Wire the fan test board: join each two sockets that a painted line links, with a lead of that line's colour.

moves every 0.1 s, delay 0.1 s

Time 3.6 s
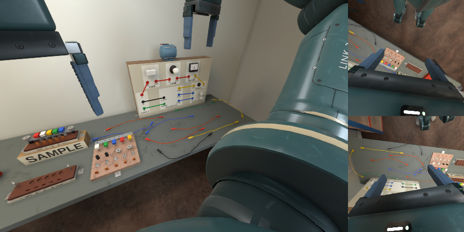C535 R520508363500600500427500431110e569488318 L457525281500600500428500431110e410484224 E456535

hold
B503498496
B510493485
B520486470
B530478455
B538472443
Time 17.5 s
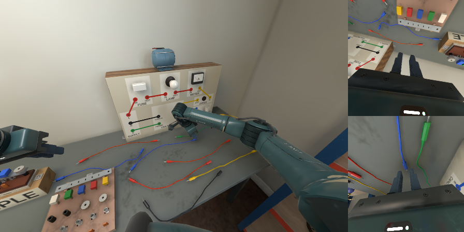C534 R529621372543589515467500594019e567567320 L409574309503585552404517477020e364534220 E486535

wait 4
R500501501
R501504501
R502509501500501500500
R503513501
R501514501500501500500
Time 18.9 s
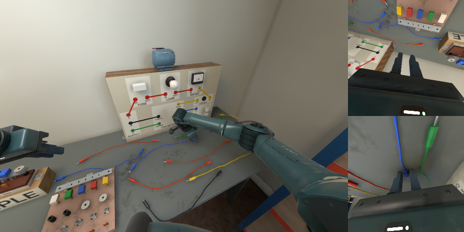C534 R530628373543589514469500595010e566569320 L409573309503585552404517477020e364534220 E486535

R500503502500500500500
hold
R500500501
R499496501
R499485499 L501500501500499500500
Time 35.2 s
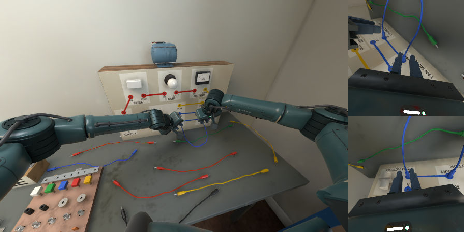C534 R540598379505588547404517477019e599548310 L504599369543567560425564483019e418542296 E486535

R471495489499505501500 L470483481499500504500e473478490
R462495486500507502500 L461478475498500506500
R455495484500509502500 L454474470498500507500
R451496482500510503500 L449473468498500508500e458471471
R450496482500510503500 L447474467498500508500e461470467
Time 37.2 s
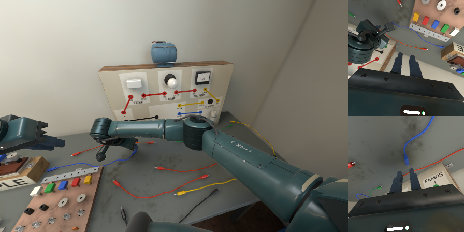C534 R449613346518589542408500539019e514559314 L410567309504585552405518477019e364531221 E486535

L498500499500500501500
hold
R500500500
hold
hold
R500502500
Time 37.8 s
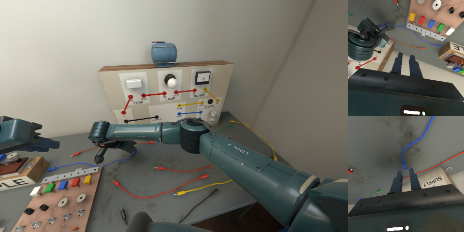C534 R449614346517589542408500539019e513559313 L409567309503585552404518477019e364531220 E486535

R501504500
R501508501
R501512502500501500500
R500514501
R500514501
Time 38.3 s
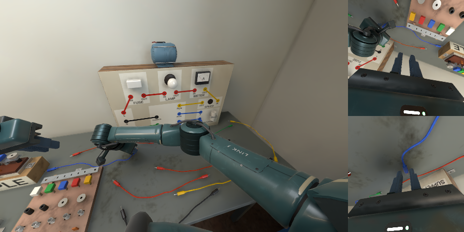C534 R449620346518589542408500539019e513562312 L409567309503585552404518477019e364531220 E486535

R501510500
R500505500500500500480
R500503500
hold
hold
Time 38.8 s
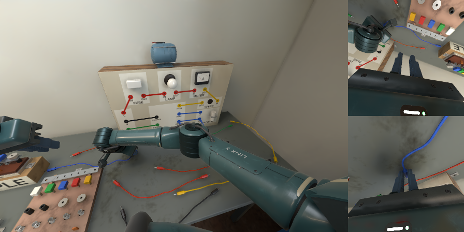C534 R449622346518589542408500539010e513563312 L409567309503585552404517477019e364531220 E486535

R499502501
R498500501
R498496501
R498485500
R497475499
R497471498
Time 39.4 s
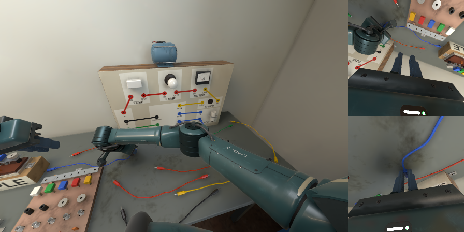C534 R449617346518589542408500539010e513560313 L409567309503585552404518477019e364531220 E486535

R496473498
R498481500
R499490500
R502495502 L501501501
R507496504e506501504 L503502504500498500500
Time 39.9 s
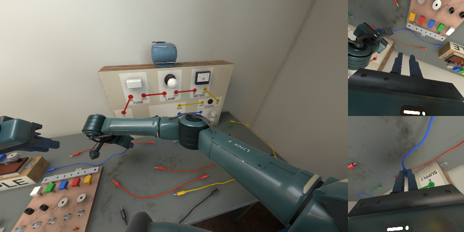C534 R448607346518589542408500540010e512555314 L409567309503585552404518477019e364531220 E486535

R519493510e519501511 L508506510499494501500
R533489517e533500517 L513511516499490501500
R549484526 L519516523499486502500
R561481531500499499500 L524519528498482502500e517473560
R568480533 L528522531498479502500e525474568
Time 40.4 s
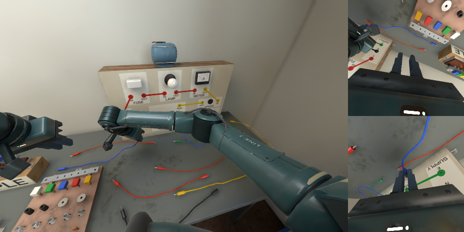C534 R468600356517589542408500539010e533554323 L417574319490586549411514457019e368522240 E486535

R570481532500499500500 L529523531498478502500
R566485526 L530523527498478501500
R564490522 L531523524498478501500
R560495517500500499500 L533523521497479501500
R559498513500499499500 L534523518497479501500e547505548
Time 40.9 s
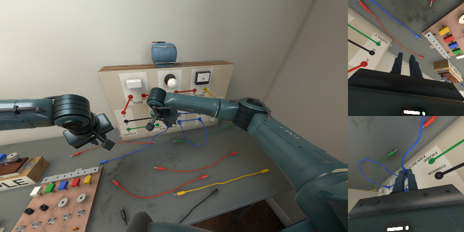C534 R503593369517589542407500537010e566550324 L434587333469588537435509425019e389518274 E486535

R556502509 L533523516498478500500e549508542
R554505506 L534523514498478500500
R551510501500499500500 L535524510497479500500
R548515496 L536524507497479500500
R544520491 L535525504497479500500
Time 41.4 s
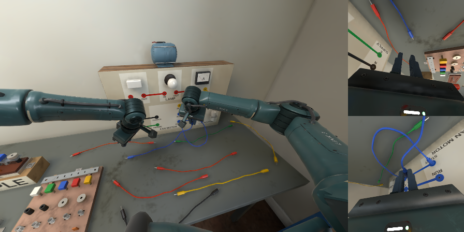C534 R529596371516589543407500536010e590550315 L450598339458588519466504406019e415526293 E486535

R539523489 L534527502497480500500
R531523489 L530527500498483500500
R524522490 L524526500498486499500
R515517492 L515521500499491499500
R507512495 L508515500500495499500e512508502
